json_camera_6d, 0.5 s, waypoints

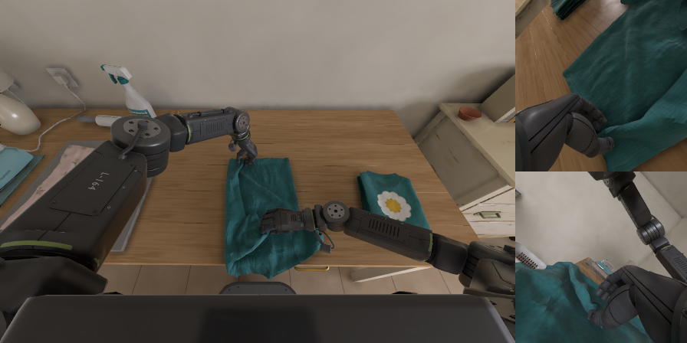R 32 183 571, -58 47 67, -81 -34 -47, 22, tips 13 22 105, 17 57 105, 3 57 105, -10 57 102, -24 58 92. L -59 -37 738, -44 54 71, -89 -20 -40, 20, tips 13 -23 104, 18 -56 105, 3 -56 105, -11 -56 102, -23 -58 92. Base. Head 0 54. Camera 1403, 0 -58 -81
{"right": {"position": [0.032, 0.183, 0.571], "rotation": [-0.003, 0.816, -0.577, -0.814, -0.337, -0.472], "gripper": 0.022, "thumb": [0.013, 0.022, 0.105], "index": [0.017, 0.057, 0.105], "middle": [0.003, 0.057, 0.105], "ring": [-0.010, 0.057, 0.102], "little": [-0.024, 0.058, 0.092]}, "left": {"position": [-0.059, -0.037, 0.738], "rotation": [0.076, 0.815, -0.575, -0.895, -0.199, -0.400], "gripper": 0.020, "thumb": [0.013, -0.023, 0.104], "index": [0.018, -0.056, 0.105], "middle": [0.003, -0.056, 0.105], "ring": [-0.011, -0.056, 0.102], "little": [-0.023, -0.058, 0.092]}, "base": [0.000, 0.000, 0.000], "head": [-0.002, 0.950]}

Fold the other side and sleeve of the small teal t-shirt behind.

{"right": {"position": [0.191, 0.125, 0.504], "rotation": [-0.336, 0.764, -0.551, -0.919, -0.395, 0.012], "gripper": 0.022, "thumb": [0.013, 0.022, 0.105], "index": [0.018, 0.057, 0.105], "middle": [0.003, 0.058, 0.105], "ring": [-0.010, 0.057, 0.102], "little": [-0.023, 0.058, 0.092]}, "left": {"position": [-0.064, -0.075, 0.659], "rotation": [0.249, 0.789, -0.562, -0.962, 0.134, -0.239], "gripper": 0.021, "thumb": [0.013, -0.022, 0.105], "index": [0.018, -0.056, 0.105], "middle": [0.003, -0.057, 0.105], "ring": [-0.011, -0.056, 0.102], "little": [-0.023, -0.057, 0.091]}, "base": [0.000, 0.000, 0.000], "head": [-0.002, 0.949]}
